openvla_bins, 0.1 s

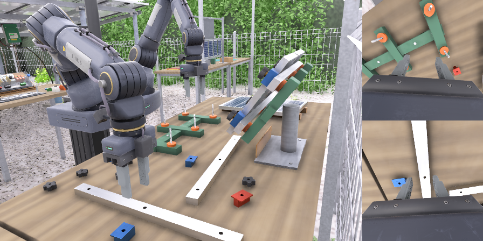R -96 138 571, 6 96 28, 53 -27 80, 46. L 59 -117 1131, 5 96 28, 87 -18 45, 60. Base. Camera 362, -5 -96 -29

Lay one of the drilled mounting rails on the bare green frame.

128 129 128 128 128 128 107 128 128 128 128 128 128 139 128 125 129
